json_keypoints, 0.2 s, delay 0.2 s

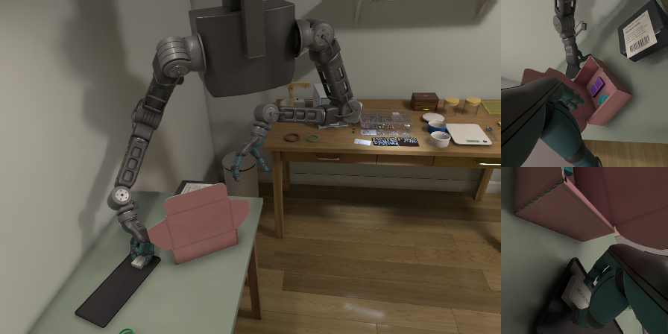R 268 -513 24, 37 -33 -87, 67 74 0, 21, tips 15 22 124, 16 72 125, 6 44 63, -10 43 57. L 181 -68 203, 42 5 -91, -8 100 2, 96, tips 15 12 123, 21 -106 124, 4 -106 125, -13 -107 122. Base. Camera 1186 -341 925, -80 22 -55, 31 95 -7
{"right": {"points": [223.6, -473.4, 128.2, 253.9, -528.4, 24.0, 281.7, -497.9, 24.1], "thumb": [14.7, 21.8, 124.1], "index": [15.6, 71.8, 125.0], "middle": [6.3, 44.4, 63.3], "ring": [-10.3, 42.8, 56.5]}, "left": {"points": [130.7, -73.8, 311.8, 176.2, -10.2, 203.9, 185.2, -125.9, 201.9], "thumb": [15.0, 12.0, 123.1], "index": [21.1, -105.7, 124.2], "middle": [4.0, -106.2, 125.3], "ring": [-12.5, -106.9, 121.5]}, "base": [0.0, 0.0, 0.000]}

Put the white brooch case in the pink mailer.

{"right": {"points": [211.1, -461.3, 186.3, 254.1, -504.4, 82.1, 268.1, -482.9, 82.2], "thumb": [15.0, 28.1, 123.0], "index": [16.2, 65.9, 124.3], "middle": [6.3, 43.9, 63.7], "ring": [-10.2, 42.6, 56.6]}, "left": {"points": [130.7, -74.0, 311.8, 176.2, -10.5, 203.9, 185.2, -126.1, 202.0]}, "base": [0.0, 0.1, 0.000]}
